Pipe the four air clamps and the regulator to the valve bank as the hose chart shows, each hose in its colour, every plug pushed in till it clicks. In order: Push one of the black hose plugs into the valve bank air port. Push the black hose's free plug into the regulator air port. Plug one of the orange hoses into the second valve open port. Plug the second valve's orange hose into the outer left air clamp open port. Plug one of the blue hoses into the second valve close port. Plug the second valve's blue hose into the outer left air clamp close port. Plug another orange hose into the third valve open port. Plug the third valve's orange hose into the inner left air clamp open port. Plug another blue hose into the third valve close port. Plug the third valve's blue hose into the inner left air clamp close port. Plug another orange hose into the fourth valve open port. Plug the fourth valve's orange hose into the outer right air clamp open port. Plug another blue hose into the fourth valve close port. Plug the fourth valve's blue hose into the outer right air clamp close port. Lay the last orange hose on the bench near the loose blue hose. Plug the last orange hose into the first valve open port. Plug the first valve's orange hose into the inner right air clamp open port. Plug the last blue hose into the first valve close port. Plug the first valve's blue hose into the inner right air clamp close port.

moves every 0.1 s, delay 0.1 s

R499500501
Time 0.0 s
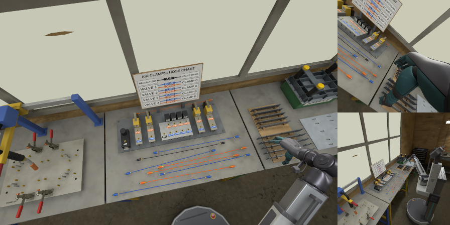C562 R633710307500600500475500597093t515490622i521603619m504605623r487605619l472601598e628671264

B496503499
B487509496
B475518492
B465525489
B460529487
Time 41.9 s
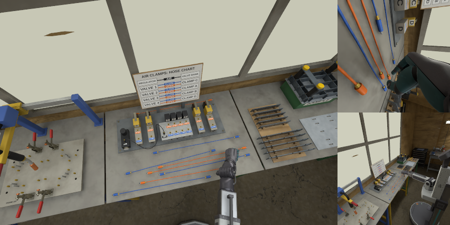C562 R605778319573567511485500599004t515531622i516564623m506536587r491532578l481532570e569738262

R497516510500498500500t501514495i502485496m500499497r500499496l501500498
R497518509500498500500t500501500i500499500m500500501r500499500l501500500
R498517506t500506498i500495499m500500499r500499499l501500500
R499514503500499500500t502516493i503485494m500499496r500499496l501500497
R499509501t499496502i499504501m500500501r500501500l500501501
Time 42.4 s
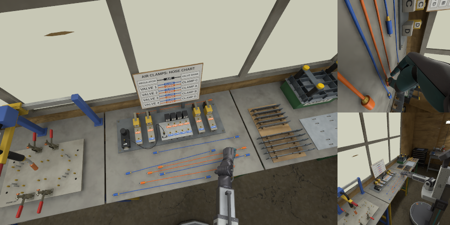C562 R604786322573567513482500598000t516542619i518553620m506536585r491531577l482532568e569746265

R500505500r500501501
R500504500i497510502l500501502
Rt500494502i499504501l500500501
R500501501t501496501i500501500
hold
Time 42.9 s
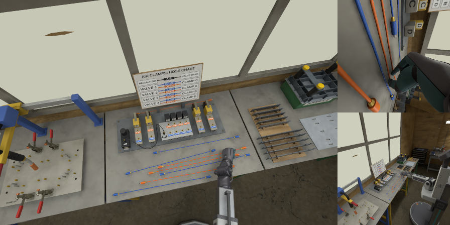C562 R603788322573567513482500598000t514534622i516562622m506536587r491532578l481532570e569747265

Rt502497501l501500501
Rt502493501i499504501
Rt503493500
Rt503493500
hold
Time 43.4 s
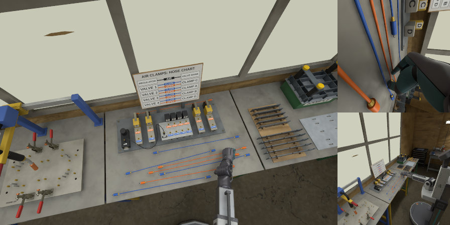C562 R604788322573567513482500598007t514529622i515565623m506536587r491532578l482532570e569747265

R501500500t503497500
R502500498t504498500
R505500498t503499501
R508500499t503500501
R511501501
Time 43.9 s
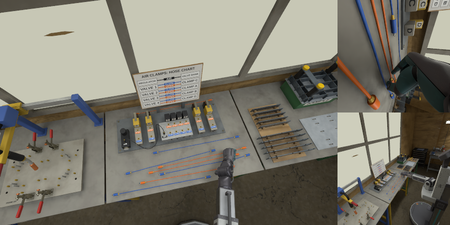C562 R605787321573567513482500598008t516528622i515566623m506536587r491532578l482532570e571746264

R512501502t502501500
R510502502
R505504502
R502505501t502501501
hold
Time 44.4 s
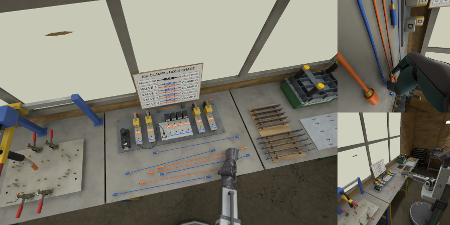C562 R609788322573567513482500598007t514529622i515566623m506536587r491532578l482532570e573747265

Rt503500500i500498500
Rt503506499i501493499m500500498r500499498l501500499
Ri501492499m500498496r500499496l501499496
Rt503510497i502490498m500498496
R501503501t503514495i502485496m500498496r500499496l501499496
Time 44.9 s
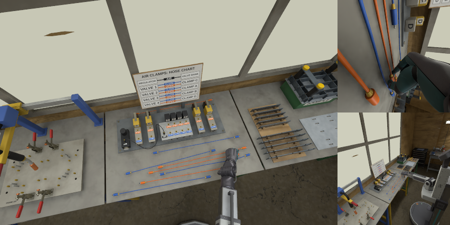C562 R609788322573566513482500598000t514534621i516561622m506534584r491531575l482531567e573747265

Rt503515495i503483495m500498496r500499496l502500496
Rm501499496r500499496l502500496
Rm501499496r500499496l501500496
Ri503483495m500499496r500499496l501499496
Rm500499496r500499496l500500497
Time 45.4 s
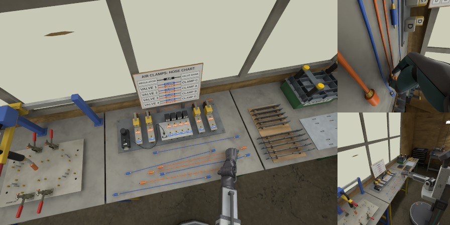C562 R609788322573567514482500598000t514537620i516561622m507532577r492529570l484531560e574747265

Rt503516494i503479493m500499496r500499496l500500497
R501501501t503517493m500500496r500500496
R501499500t504518492i504478492r500500496
R501495500m500500497
R500487501500500501500t503513496i503485496m500500497r500500497
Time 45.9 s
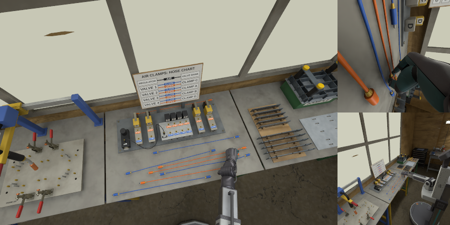C562 R609787322573567513482500598000t515536621i516559622m507532572r492529565l483531557e574746264

R498479501500501502500t501509498i501492498
R495472501501502504500t501509497m500501499
R492466501502503508500
R487462502502504511500t502511496i501493498
R482461503502505512500
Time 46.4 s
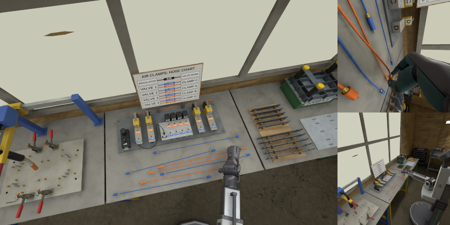C562 R605772322566574512487496599000t514535622i516558622m507533570r492529565l483531557e573731265

R477462503503506513500
R472463504503506514500
R468465505503506514500t502513495i501491497
R466467505503506514500t502515494i502488497
R464469505503506514500t502516493i502485495
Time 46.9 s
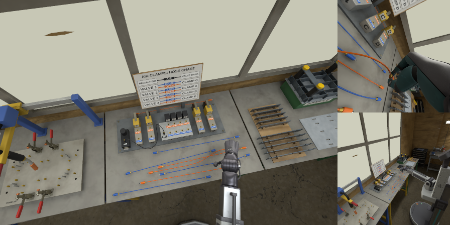C562 R589752324547588511500487599000t515536621i516560622m507533570r492529565l483531557e565712266

R461473506502506515500t503518493i503483495
R456479508503506516500t503519492i503481494
R452486509503506516500t503520491i503480493
R450492509503506516500t503521490
R450496509503506516500
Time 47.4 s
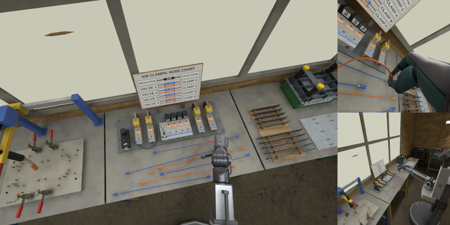C562 R564743329522597513515483597000t514536621i516559622m507533570r492529565l483531557e551702270

R450499509503506516500
R449500509503506516500
R449501511503506516500
R451501515503507516500
R454501521504507517500
